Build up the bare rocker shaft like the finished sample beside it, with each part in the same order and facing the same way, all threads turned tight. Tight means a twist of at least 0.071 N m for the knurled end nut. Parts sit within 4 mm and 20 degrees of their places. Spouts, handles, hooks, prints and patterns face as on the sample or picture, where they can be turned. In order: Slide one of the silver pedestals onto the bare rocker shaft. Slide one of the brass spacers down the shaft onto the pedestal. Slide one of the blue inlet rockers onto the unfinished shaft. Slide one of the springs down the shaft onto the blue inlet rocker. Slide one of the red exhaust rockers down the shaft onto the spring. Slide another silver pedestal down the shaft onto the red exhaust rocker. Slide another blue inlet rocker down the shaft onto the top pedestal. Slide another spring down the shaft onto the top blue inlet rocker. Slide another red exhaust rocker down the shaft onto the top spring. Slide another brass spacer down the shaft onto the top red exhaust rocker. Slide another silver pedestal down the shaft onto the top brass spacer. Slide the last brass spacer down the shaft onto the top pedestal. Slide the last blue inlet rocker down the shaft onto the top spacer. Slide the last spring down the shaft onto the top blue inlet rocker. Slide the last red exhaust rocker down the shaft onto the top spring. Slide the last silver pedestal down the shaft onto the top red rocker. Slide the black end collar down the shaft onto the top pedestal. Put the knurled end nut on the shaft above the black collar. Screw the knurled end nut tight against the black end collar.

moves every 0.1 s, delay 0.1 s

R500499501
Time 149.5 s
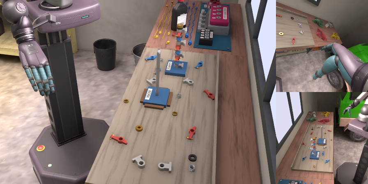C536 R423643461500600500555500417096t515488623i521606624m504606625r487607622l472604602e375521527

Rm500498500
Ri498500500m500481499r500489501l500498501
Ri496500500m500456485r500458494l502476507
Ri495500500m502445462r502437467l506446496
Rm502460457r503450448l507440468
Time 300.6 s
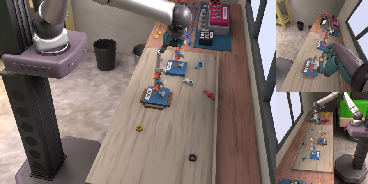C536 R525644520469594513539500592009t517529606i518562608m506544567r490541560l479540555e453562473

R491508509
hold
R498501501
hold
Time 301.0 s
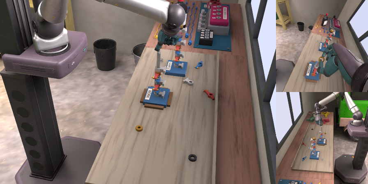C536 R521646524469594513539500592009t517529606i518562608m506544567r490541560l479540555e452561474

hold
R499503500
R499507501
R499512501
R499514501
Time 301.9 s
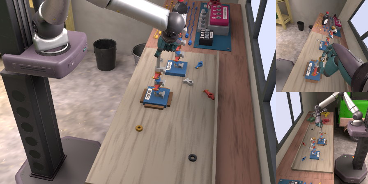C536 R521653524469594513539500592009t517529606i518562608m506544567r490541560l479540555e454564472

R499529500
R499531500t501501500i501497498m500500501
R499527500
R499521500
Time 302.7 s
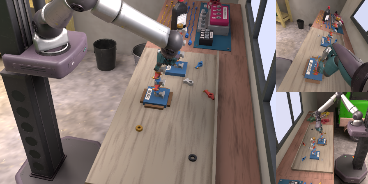C536 R521669524469594513539500592009t518529607i518562607m506544568r490541560l479540555e460572469

hold
hold
hold
hold
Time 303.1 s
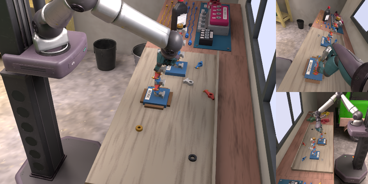C536 R521669524469594513539500592009t518529607i518562607m506544568r490541560l479540555e460572469

Ri500499500
Rt499500500i500499500
R499500500t500498500i500502500
Rt500495502i500504500
Rt499493501i499508500m500500502r500500501l500500501
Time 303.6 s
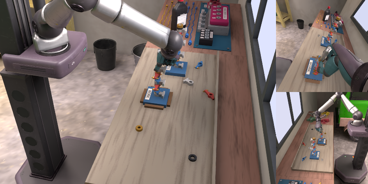C536 R521669524469594513539500592010t518528607i518563608m506544568r490541560l479540555e460572469

Rt499496500i499506500m500500504r500499503l500500502
Rt499499499m500500504l500500503
Rt500501499m500500503r500499503l500500502
Rt500501499m500500502r500500502l500500502
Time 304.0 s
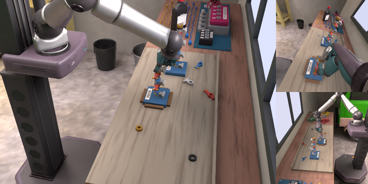C536 R521669524469594513539500592020t517522607i517570608m506543572r490540563l478540557e460573469

R499499500r500500502
R499495500r500500502
R499488499
R501478498500503500500l501499501
R504469495500508500500
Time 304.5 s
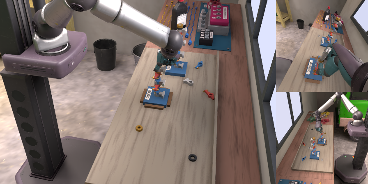C536 R521668524469594513539500592019t517523606i517571608m506543574r490540566l478540559e460572469

R507464492500514499500
R510464488499518499500
R512468487499521499500
R513471488499522499500
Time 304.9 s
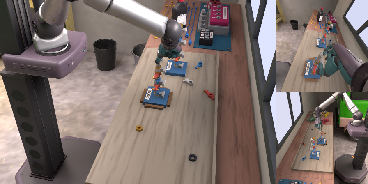C536 R524656522472594517551500586019t517523606i517571608m506543574r490540566l479539559e453564471

R513473490500523499500
R514473493500523499500
R514472498499523499500
R514471506499523499500
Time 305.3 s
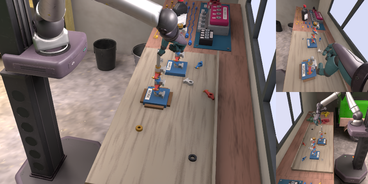C536 R529646518478595523573500569019t517523606i517571608m506543574r490540566l479539559e446556475

R513471515499523499500
R512472524499522499500
R510477528499520499500
R509482526499517499500
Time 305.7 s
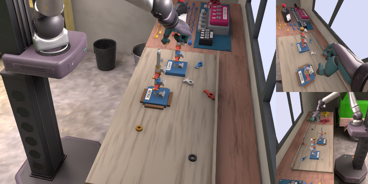C536 R535637523486595527589500546019t517523606i517571608m506543574r490540566l479539559e441547485

R506488519499512499500
hold
R500497503500502500500
hold
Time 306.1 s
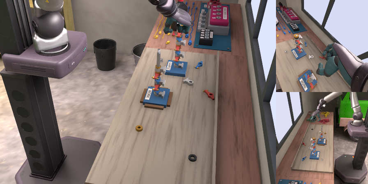C536 R538632530491596528595500531019t517523606i517571608m506543574r490540566l479539559e439542495

hold
hold
B500504500
B500513500
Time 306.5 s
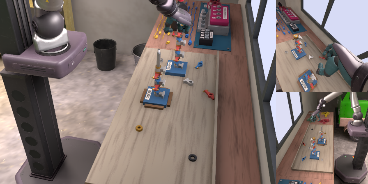C536 R538632530491596528595500530019t517523606i517571608m506543574r490540566l479539559e439542495

B499527500
R499500503 B499541500
B499552500
B499559501
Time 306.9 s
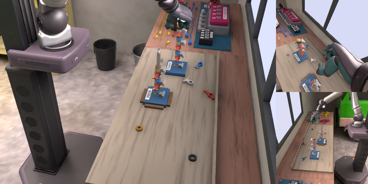C536 R540632542491595528595500530019t517523606i517571608m506543574r490540566l479539559e441542505

B499562501
B499562500
B499557500
B498549501
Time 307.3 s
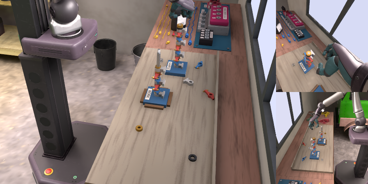C536 R546632569491596528595500530019t517523606i517571608m506543574r490540566l479539559e447542530

B499539501
B499526500
B500512500
hold
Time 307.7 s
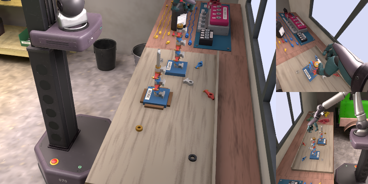C536 R549632584491596528595500531019t517523606i517571608m506543574r490540566l479539559e450542548

hold
hold
hold
hold
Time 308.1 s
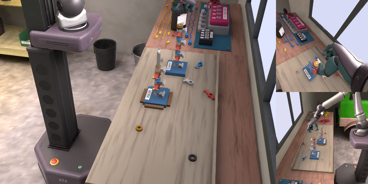C536 R549632583491596528595500531019t517523606i517571608m506543574r490540566l479539559e451542548

hold
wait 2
Rt500499503i499502504
Rt501491512i498511513
Rt501479517i498525516
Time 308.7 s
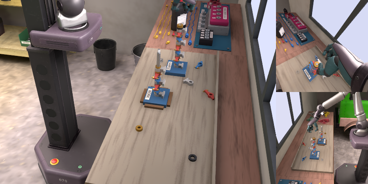C536 R549632584491596528595500531019t517523607i517571609m506543574r490540566l479539559e451542548

Rt500470513i499527511
Rt500474504i500520502
Rt497486499i501510499
Rt497494499
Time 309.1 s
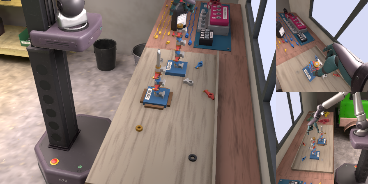C536 R549632584491596528595500531065t518493624i515602625m506543574r490540566l479539559e451542548

hold
hold
hold
hold
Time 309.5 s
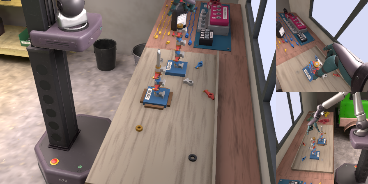C536 R549632584491596528595500531072t515488623i515606624m506543574r490540566l479539559e451542548

R503503505500504500500t500505501i499496501
R509507511500508500500t500515502i499482502
R516514519500513500500t500515501
R521518523500517500500i500487500
R523522526500521500500i500490500
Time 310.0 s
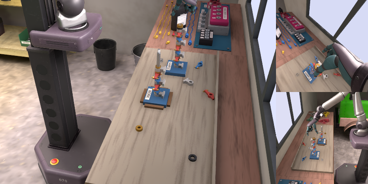C536 R552634587493596529597500523053t515499624i515591626m506543574r490540566l479539559e453542551

R524524526500522500500i500489500
R524524525500523499500t500502498i500488500
R524524523500523499500t500510500i500495500
R523524521499523499500t500512500i500496500e525507563
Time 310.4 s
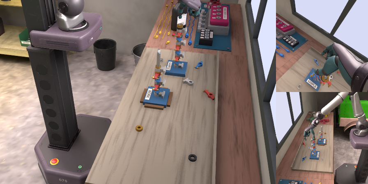C536 R562644597501595530600501494039t515506624i515576626m506543574r490540566l479539559e465543570

R522524518499523499500t500511500e523512567
R521525514499523500500t500499500i500496500e520517571
R520525511500523500500t500502500i501493499m500500498r500501498l500500498e518522575
R519525507500523499500t500504500i500499500m500500501r500501500l500500501
